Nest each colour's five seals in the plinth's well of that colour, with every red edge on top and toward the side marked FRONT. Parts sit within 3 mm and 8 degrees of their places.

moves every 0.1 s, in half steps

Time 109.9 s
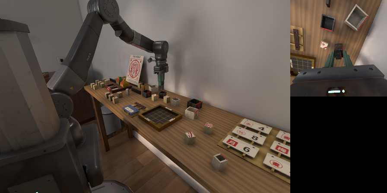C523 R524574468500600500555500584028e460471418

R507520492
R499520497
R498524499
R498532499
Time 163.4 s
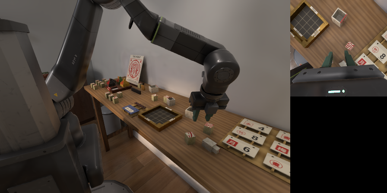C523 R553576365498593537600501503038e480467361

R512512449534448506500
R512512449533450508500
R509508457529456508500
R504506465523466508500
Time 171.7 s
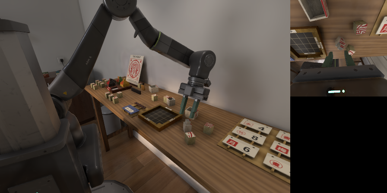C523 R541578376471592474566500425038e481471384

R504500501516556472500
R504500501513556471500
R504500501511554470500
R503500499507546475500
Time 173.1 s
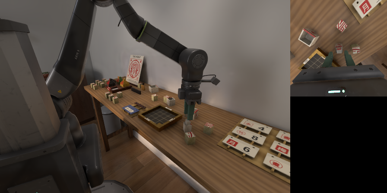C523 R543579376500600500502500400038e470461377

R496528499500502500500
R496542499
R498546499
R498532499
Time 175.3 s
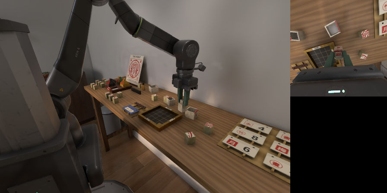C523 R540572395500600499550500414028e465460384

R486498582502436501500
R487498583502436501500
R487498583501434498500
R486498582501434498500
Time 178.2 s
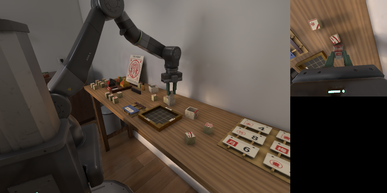C523 R535580440500600500596500529028e467469407

R497544497
R497538497
R497532497
R497528497
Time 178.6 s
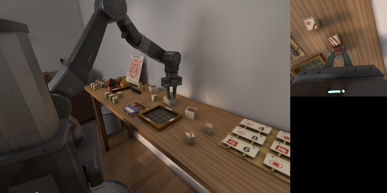C523 R535587440500600500596500529028e469471408

hold
hold
R497510497
R497500497497502501519
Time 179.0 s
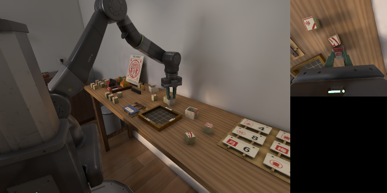C523 R535587440500600501596500529028e469471408

R497498497
hold
hold
hold
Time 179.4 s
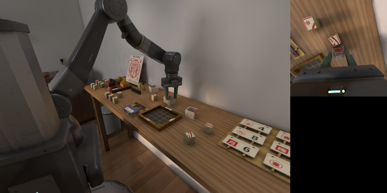C523 R535587439500600500596501528047e469471408

hold
hold
R497504501
R499510502501498498460
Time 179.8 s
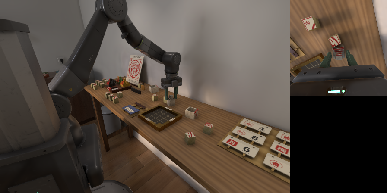C523 R535587439500600500596500528047e469471409

R500508500501498498460
R498502499500500500460
hold
R498498499500500500490
R498498499500500500490
R498498499500500500490
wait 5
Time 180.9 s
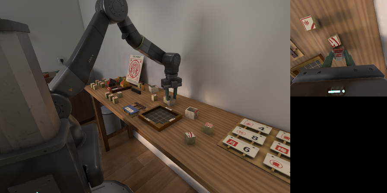C523 R535588440500600500596500529038e469472409

R498468499
R499438497500504500500
R506424489500520500500
R512428479500540500500
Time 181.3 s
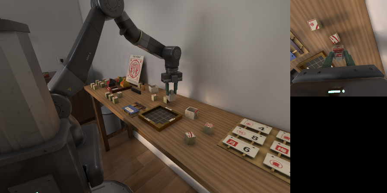C523 R536578439500600500597500522038e466468406

R517452470500554500500
R520480467500562500500
R520496467500564500500
R520498469500564500500
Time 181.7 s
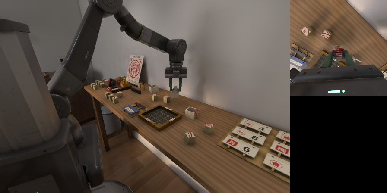C523 R540572432500600500598500478038e466466401

R518498466500564500500
R518498466501564498500
R520498467501564498500
R520496467500564500500
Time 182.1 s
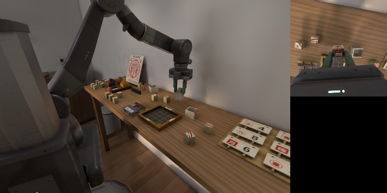C523 R545572425500600500576500435038e469466398

R518498466500566500500
R518498468498566499500
R518498466498564499500
R520498467500564500500
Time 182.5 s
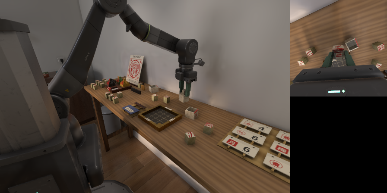C523 R550572417500600500535500406038e472467395

R520498467500564500500
R518498468500564500500
R518498468500564500500
R518498466500564500500
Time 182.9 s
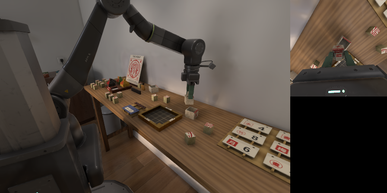C523 R554572411500600500493500400038e475468392

R520498467501564498500
R520496469501564498500
R516496474500554500500
R512498479498542499500
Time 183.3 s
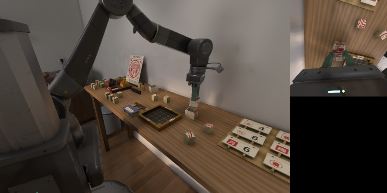C523 R559572403500600500444500417038e478469389

R507498487498528499500
R503498492500518500500
R499498496
R499498497500502500500
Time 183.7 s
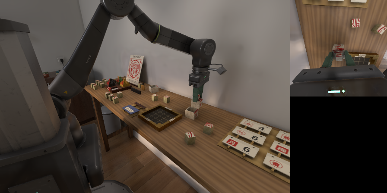C523 R560572401500600500432500427038e479470388

hold
hold
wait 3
R483512513
R470524523500502500500
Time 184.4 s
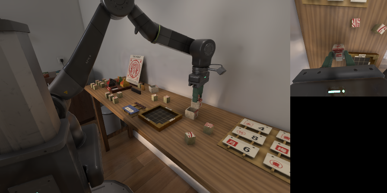C523 R559573402500600500432500427038e478470389

R476524519
R488520509
R495522502
R497524501
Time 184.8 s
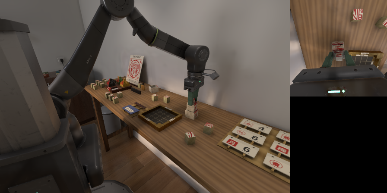C523 R556579404500600500431500427038e478471391

R499530502
R499540502
R497544501
R497540501
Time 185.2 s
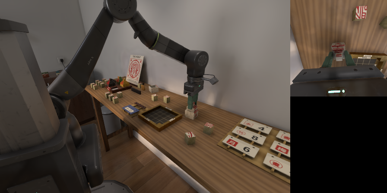C523 R556583405500600500431500427038e481473392

R497534501
R497530501
R497524501
hold
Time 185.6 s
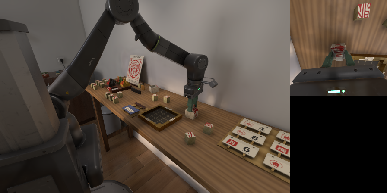C523 R556587405500600500431500427038e482474392

hold
R497508501
R497498501500500500519
R497496501
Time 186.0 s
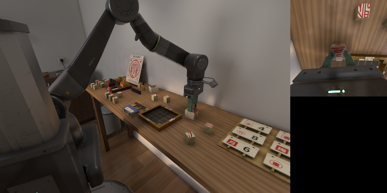C523 R556587405500600500431499427038e482474392

hold
hold
hold
R498504499
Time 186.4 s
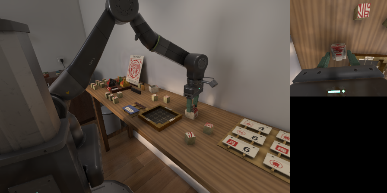C523 R556587405500600500431500427057e482474392

R497510501500498500460
R496508501500498500460
R497502501500500500460
R498498499
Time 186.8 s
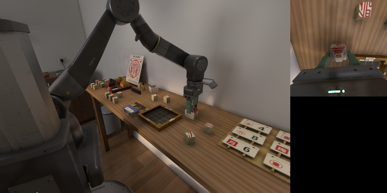C523 R556588405500600500432500427049e482474392

hold
R498500499500500500490
R498500499500500500490
R498500499500500500490
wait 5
R498468499
R496436505500498500500
